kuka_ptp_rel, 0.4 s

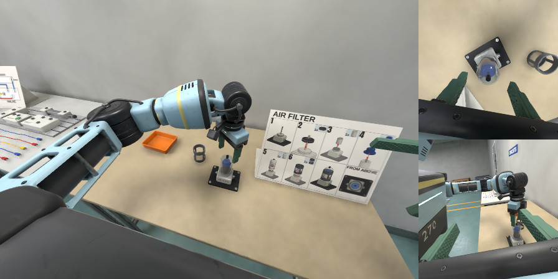R joints 34 43 17 125 -51 79 -40, 342 -231 1226, 6 100 -7, 99 -5 10, 110. L joints 101 17 -80 88 -95 98 -153, 493 47 1033, 1 0 -100, 68 73 1, 73. Torso joints 481. Base. Head 15 42. Camera 141 22 1409, 71 20 -67, 26 -96 0

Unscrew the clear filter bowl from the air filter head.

R: PTP_REL {A1 -0.03, A2 0.00, A3 0.05, A4 0.04, A5 0.02, A6 0.00, A7 0.02}
L: PTP_REL {A1 -4.20, A2 0.24, A3 -3.34, A4 -0.35, A5 -3.78, A6 -4.92, A7 -12.84}
L: GRIP(60.1)
